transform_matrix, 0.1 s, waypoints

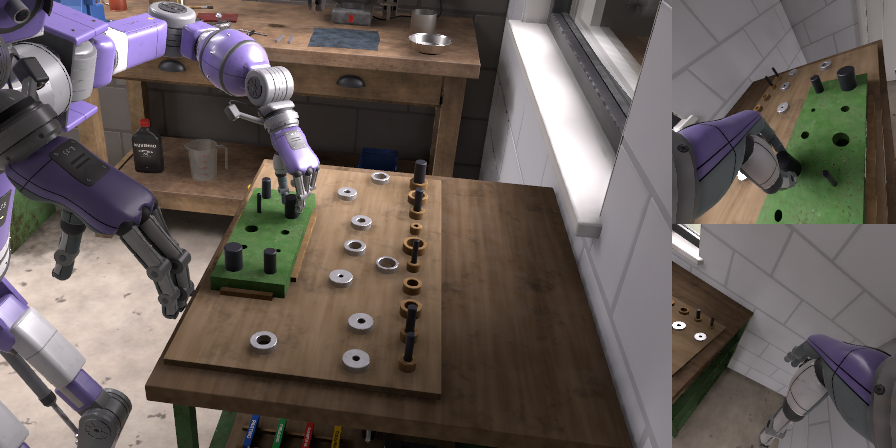R 457 -337 325, 0 0 -100, 100 0 0, 96, tips 15 -12 123, 21 106 124, 4 106 125, -13 107 122. L 440 287 67, 0 -2 -100, -77 64 -1, 15, tips 15 -26 124, 15 -67 125, 6 -45 62, -10 -43 55. Base. Camera 742 -783 690, -17 84 -51, 97 22 4
right matrix: 0.001 1.000 0.001 0.457 1.000 -0.001 0.001 -0.337 0.001 0.001 -1.000 0.325; gripper: 0.096; thumb: 0.015 -0.012 0.123; index: 0.021 0.106 0.124; middle: 0.004 0.106 0.125; ring: -0.013 0.107 0.122
left matrix: -0.641 -0.768 -0.003 0.440 -0.767 0.641 -0.019 0.287 0.016 -0.010 -1.000 0.067; gripper: 0.015; thumb: 0.015 -0.026 0.124; index: 0.015 -0.067 0.125; middle: 0.006 -0.045 0.062; ring: -0.010 -0.043 0.055
base: 0.000 0.000 0.000

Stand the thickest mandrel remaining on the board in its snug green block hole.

right matrix: 0.000 1.000 0.000 0.457 1.000 0.000 0.000 -0.337 0.000 0.000 -1.000 0.325
left matrix: -0.641 -0.768 -0.004 0.440 -0.767 0.641 -0.019 0.287 0.017 -0.009 -1.000 0.076; gripper: 0.021; thumb: 0.015 -0.020 0.124; index: 0.015 -0.073 0.125; middle: 0.006 -0.044 0.066; ring: -0.010 -0.041 0.059
